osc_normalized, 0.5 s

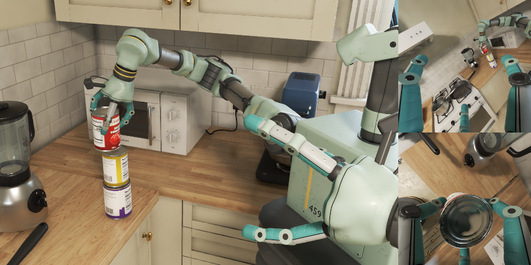R 385 -601 326, 32 -20 -93, -39 -92 6, 69, tips 0 -46 146, 35 21 146, -36 21 146. L 347 107 523, 29 -95 -7, -96 -29 -1, 142, tips 0 82 147, 71 -41 147, -71 -41 147. Camera 630 449 761, -42 -81 -40, -89 45 2

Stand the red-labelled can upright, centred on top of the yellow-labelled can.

[-0.124, -0.143, -0.134, 0.004, 0.011, 0.007, 0.23, 0.000, 0.000, 0.000, 0.000, 0.000, 0.000, 0.000, 0.000, 0.000, 0.002, 0.002, 0.000, 0.000, 0.000, 0.000, -1.00, 0.000, 0.000, 0.000, 0.000, 0.000, 0.000, 0.000, 0.000, 0.000]
